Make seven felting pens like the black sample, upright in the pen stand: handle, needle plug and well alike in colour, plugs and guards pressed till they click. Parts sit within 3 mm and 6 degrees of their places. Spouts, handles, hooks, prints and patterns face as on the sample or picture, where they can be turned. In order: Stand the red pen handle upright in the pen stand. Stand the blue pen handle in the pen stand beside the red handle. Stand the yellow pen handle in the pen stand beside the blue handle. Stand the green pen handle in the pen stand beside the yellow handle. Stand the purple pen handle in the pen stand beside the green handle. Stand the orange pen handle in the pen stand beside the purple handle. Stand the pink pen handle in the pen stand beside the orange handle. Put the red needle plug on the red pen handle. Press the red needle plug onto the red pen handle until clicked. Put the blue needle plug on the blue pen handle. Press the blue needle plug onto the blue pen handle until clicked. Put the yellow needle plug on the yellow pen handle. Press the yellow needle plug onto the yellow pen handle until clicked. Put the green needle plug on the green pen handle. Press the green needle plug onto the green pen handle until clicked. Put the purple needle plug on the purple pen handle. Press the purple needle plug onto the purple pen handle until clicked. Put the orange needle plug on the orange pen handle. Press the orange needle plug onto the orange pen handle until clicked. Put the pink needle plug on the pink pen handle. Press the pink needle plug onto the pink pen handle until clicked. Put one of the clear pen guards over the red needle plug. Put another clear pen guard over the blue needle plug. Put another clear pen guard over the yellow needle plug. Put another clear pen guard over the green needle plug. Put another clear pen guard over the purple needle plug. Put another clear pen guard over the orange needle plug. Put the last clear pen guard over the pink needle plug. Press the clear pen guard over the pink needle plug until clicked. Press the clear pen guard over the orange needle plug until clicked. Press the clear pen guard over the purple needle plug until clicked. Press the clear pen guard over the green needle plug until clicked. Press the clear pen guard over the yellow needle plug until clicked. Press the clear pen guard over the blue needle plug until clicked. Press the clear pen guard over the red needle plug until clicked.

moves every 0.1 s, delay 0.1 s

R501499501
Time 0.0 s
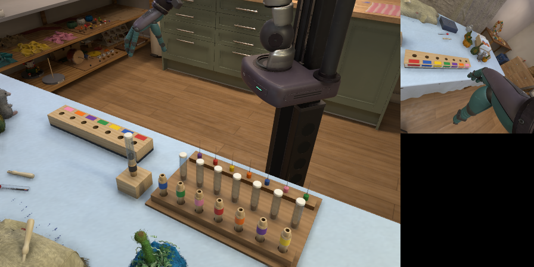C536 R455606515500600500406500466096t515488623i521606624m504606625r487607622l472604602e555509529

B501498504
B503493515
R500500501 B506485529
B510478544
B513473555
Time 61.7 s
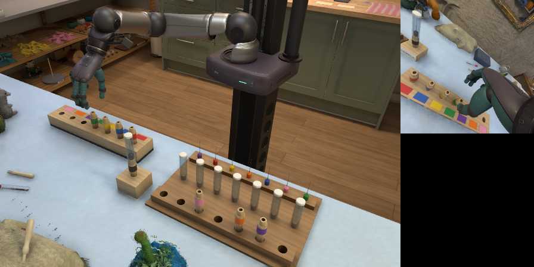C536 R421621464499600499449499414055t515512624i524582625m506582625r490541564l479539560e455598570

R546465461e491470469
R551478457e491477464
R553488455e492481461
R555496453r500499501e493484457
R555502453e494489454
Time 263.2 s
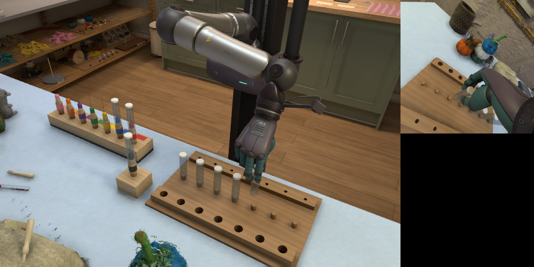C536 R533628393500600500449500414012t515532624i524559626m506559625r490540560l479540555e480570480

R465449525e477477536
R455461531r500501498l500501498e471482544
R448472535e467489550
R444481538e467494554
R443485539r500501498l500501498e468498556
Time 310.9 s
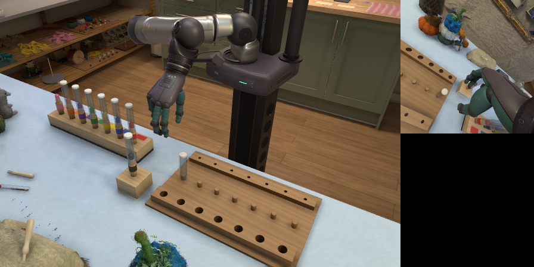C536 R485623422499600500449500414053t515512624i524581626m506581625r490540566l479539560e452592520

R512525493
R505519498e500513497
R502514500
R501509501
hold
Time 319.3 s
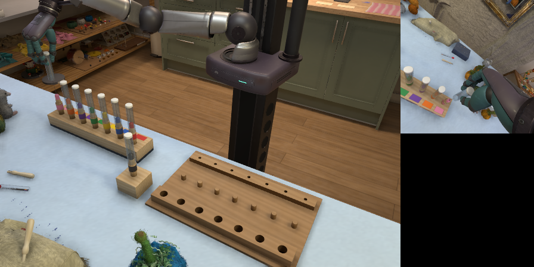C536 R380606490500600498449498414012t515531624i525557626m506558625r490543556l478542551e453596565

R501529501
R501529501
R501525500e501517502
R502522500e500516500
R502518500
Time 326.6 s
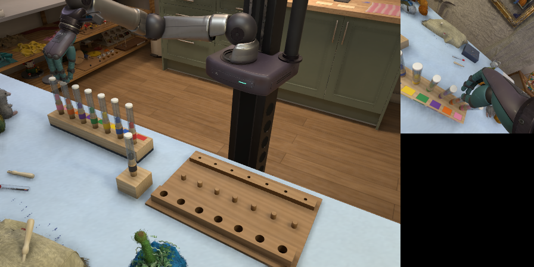C536 R400614479500600500449500414002t515538625i524556626m507555626r490540566l478539559e455604569

R514510493
R507511497
R503509500
Rm500501500
R500499500500500500500
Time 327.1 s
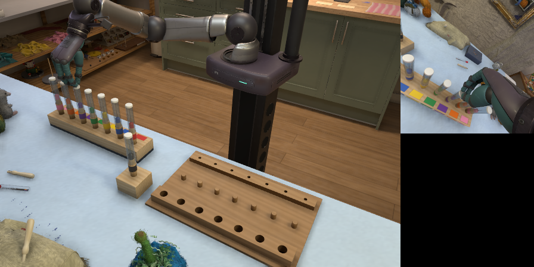C536 R403617477500600499449499414000t515538625i523553625m506554625r490540566l478539559e455606570

Ri500503501m500502501
Rm500502501
Ri500503501
hold
Ri501502501
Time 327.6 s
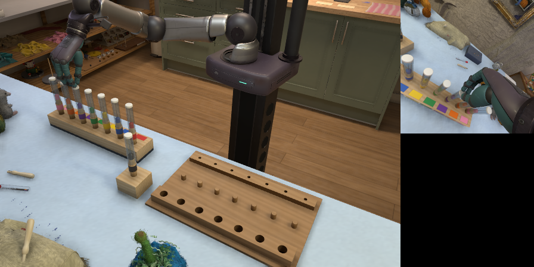C536 R403616477500600499449499414003t515538625i523556625m506556626r490540566l478539559e455606570

R500501501m500499500
R500504501
R501510501501500500500i501500500
R502514501i501500500
R502518500i500501500e502511501
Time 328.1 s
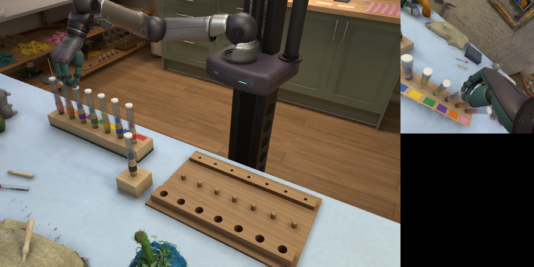C536 R403617477499600499449499414000t515538625i524553625m506554625r490540566l478539559e455606570

R501519500
Ri501505502m500503501
R500516501i501507503m500504502
R499509501m500505502
R499503502i501508503m501505502
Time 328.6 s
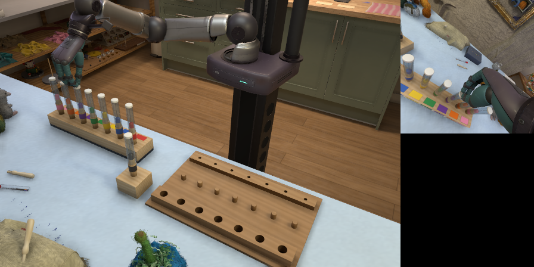C536 R403617477499600499449498414000t514538625i523552624m506553624r490540566l478539559e455606570

R498496502i502509503m501505502
R504491498t501500499e498495496
R516490491t501500500i502507502m500502501
R528491485i500501500m500499500
R535496481i499496499m500498499e499499497
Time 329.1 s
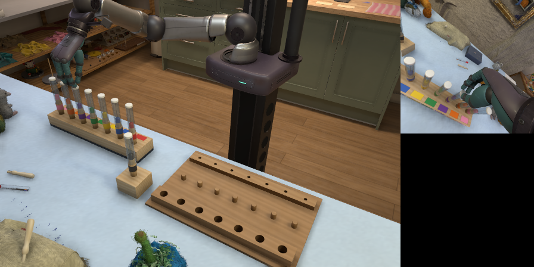C536 R406615475500600500449500414006t515538624i525561627m507558626r490540566l478539559e455604569

R532502483i499495499m500497499e499503496
R521507488i499496499
R510511494t499500500
R505514498
R503516500
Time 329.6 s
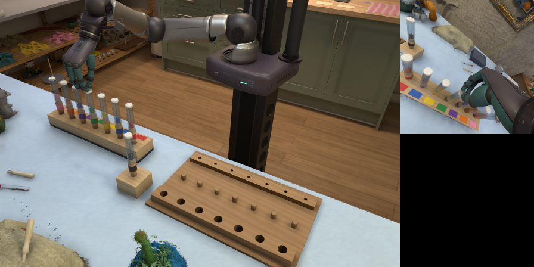C536 R414617470499600500449500414002t515538625i523555625m507554624r490540566l478539559e455606569

R503518500
R501519500m500502502
Rm500503503
R500515500i501501500
R499509500m500504503e500505498
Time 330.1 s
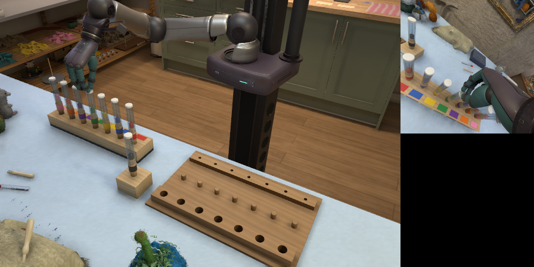C536 R415617470499600499449498414001t515538624i523555625m506554623r490540566l478539559e455606569

R499502501t501501500m500504504e499501497
R498495501m500505504e499498498
R504491498e498494496
R516489491m500505503e498493496
R528491485e497494492
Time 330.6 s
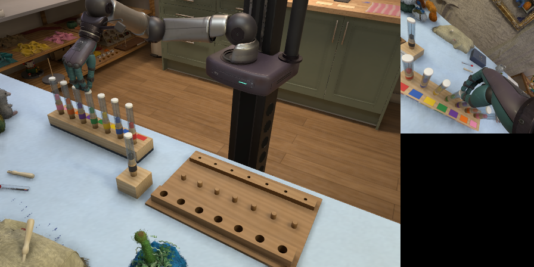C536 R416615469500600500449500414003t515539624i524556625m506558627r490540566l478539559e454605568

R535496481m500498499e497497491
R531503483m500497498
R521508488
R511511494
R505514498
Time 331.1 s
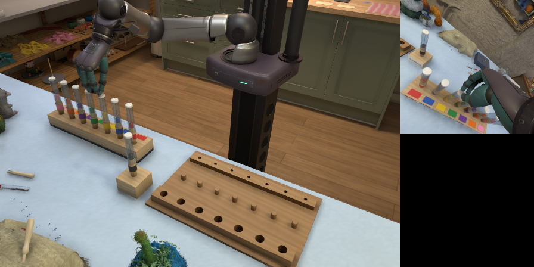C536 R426616463500600500449500414002t515539625i524556625m506556626r490540566l478539559e454605566

R503515500
R502518500
R501519500i499500500m501503502
Rt499500500
R500515500m501503503e501509499
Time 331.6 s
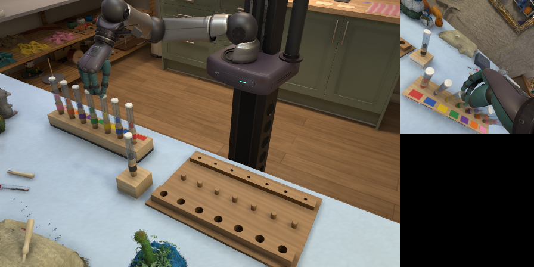C536 R427617463499600499449498414001t516538624i524556625m506554623r490540566l478539559e454605566

R499509500i500499500m501504503e500506498
R499502500m501504504e500503499
R499495500e499497498
R505491498m500505504e498493495
R516489492e497491492
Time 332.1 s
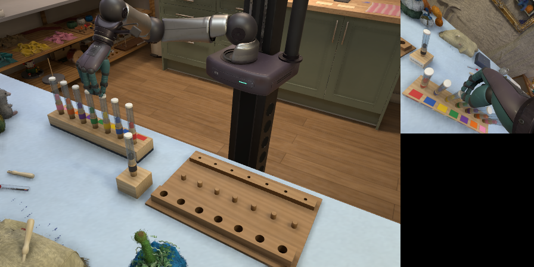C536 R426616463500600500449500414002t515538625i524555625m507555625r490540566l478539559e454605565

R527491486e496491488
R533496481m500498499e496494486
R531503482m500497498e497498488
R520507489t501500500e499503494
R510511495e500505497
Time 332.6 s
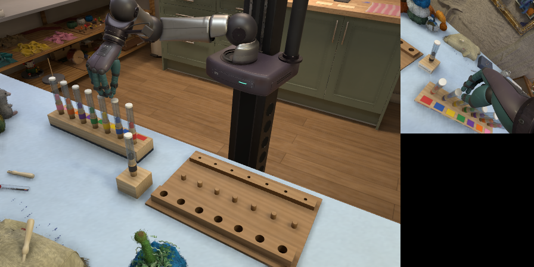C536 R437615457499600500449500414003t515538625i524555625m507556626r490540566l478539559e452603561

R505514499e501508500
R503516500e501509500
R502518500i501503501e502512503
R501519500m500502501
R501519501i501505502m500504502
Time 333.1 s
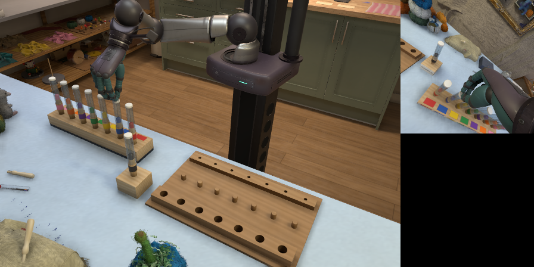C536 R438617456499600498449498414000t515537625i523552624m506553624r490540566l478539559e453605561

R500516501t500502499i501506502
R499510501m500505502
R499503501i501507503
R499496502t500502500i502507503m500505503
R500493502t500503499i501504501m500502501
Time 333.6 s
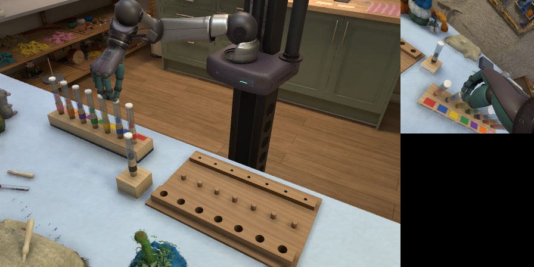C536 R438617456499600499449499414002t515539624i523555625m506556625r490540566l478539559e452604561

R500493502t500500501i500501500e499497497
Ri499498499
Ri500498500m500499500
Rt500499500
hold
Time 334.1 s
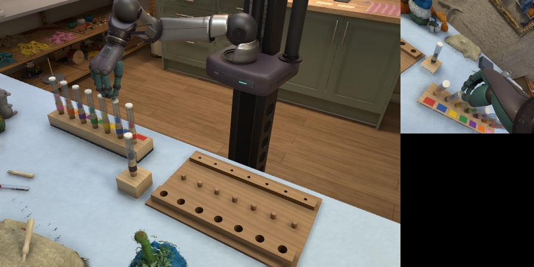C536 R438615456500600500449500414002t515539625i524555626m506556625r490540566l478539559e452603561

hold
hold
R500500501
R500501501
hold
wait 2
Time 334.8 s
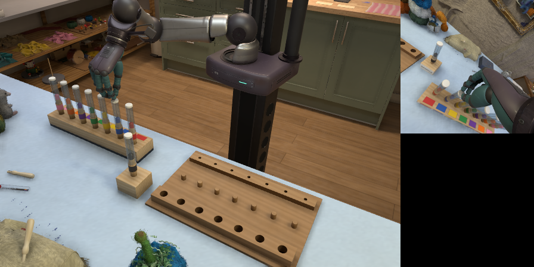C536 R437615456500600500449500414002t515538625i524555626m506556625r490540566l478539559e452603561

R512497494
R524495487
R533497481e496493482
R534501481e496497482
R526506486
R515510493
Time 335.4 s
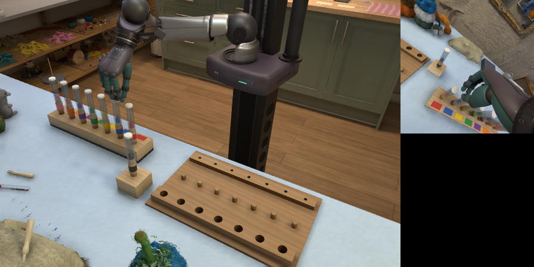C536 R447615451500600500449500414002t515538625i524555626m506556625r490540566l478539559e451601555

R507513498
R503515500
R502518501
R501520501i500504501
R501520501m501503501
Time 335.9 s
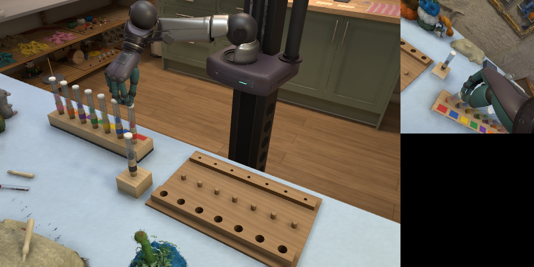C536 R450617449499600498449498414000t514537625i523551624m506553624r490540566l478539559e451602555

R500518501t501502499i501506502e501511501
R499513501i501507503m501504502e501508498
R499506501i502507503
R499499501
R499494502t502507498i501503501m500499500r500501499
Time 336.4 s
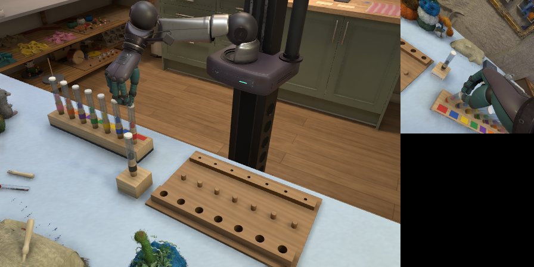C536 R450617449499600499449499414001t514537624i523552624m507555625r490540566l478539559e451602555

R500493502t501510497i500499499m499496498r500500497l501500497
Rt500499501i500501501m499499500r500500501l501500500
Ri500501501m500501501l500500501
R501498501r500500502
hold
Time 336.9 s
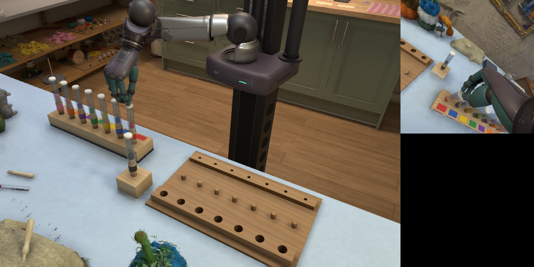C536 R449615450500600500449500414000t515540624i524555626m506555625r490540566l479539559e451600555

hold
R503495504t500488500i500511500m500512500
R507490510t500478500i500521500m500522500e501497503
R512482518m500519500e501494510
R516475526e503491514
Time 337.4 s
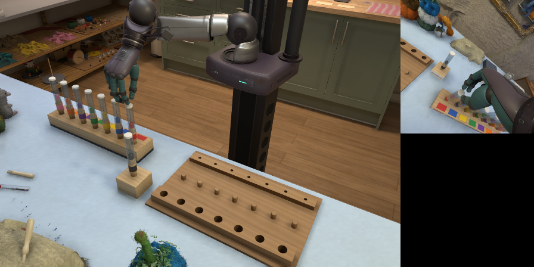C536 R450613451500600500449500414031t515524625i524570626m507571625r490540566l478539560e451599556

R519470531e503487518
R520467532e503486518
R517474527
R513480520
R508489511
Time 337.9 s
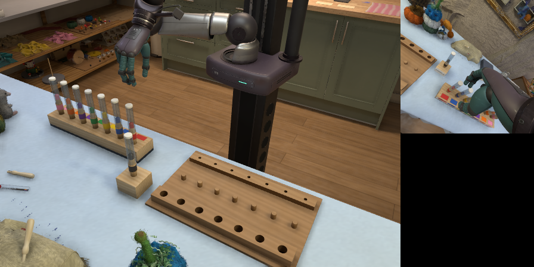C536 R456603462499600500449500414045t515517624i524576626m507577625r490540566l478539560e452596562

hold
hold
hold
R501499501
hold
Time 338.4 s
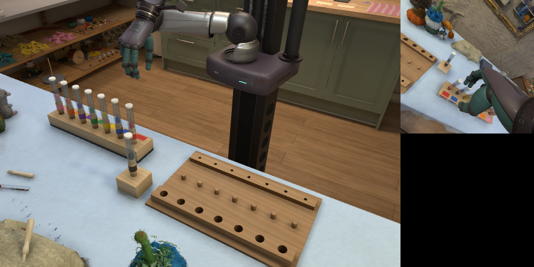C536 R458600465500600500449500414045t515517624i524576626m507577625r490540566l478539560e453594564

hold
hold
hold
hold
hold
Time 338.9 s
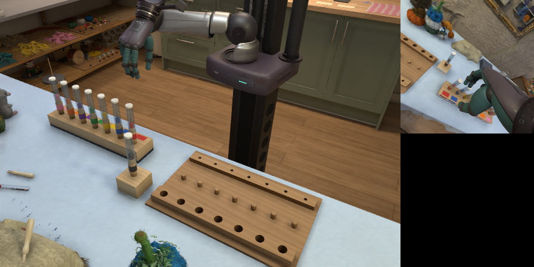C536 R458600465500600500449500414045t515517624i524576626m507577625r490540566l478539560e453594564

done
